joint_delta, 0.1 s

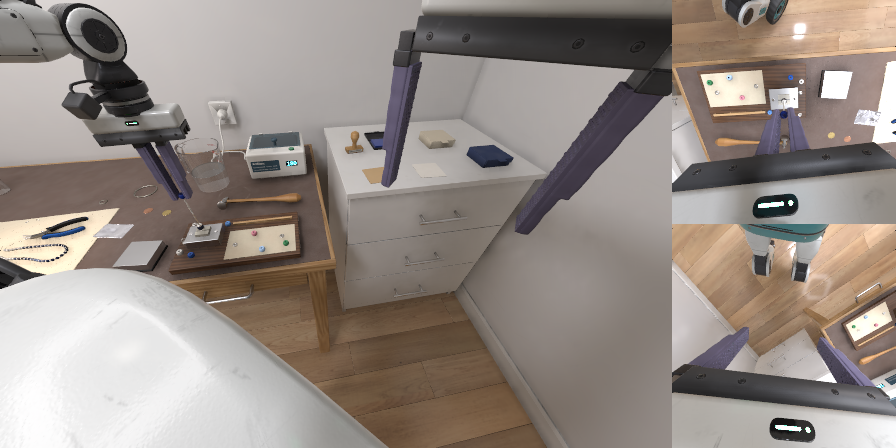R joints 134 2 -96 75 -46 97 -106, 369 51 309, 0 0 -100, 0 100 0, 128. L joints 31 122 -33 106 117 -85 45, 282 541 166, 0 0 -100, -74 67 0, 14. Torso joints 227. Camera 139 46 450, 60 40 -69, 55 -83 0

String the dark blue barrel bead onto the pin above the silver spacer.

L502498493504496507501495
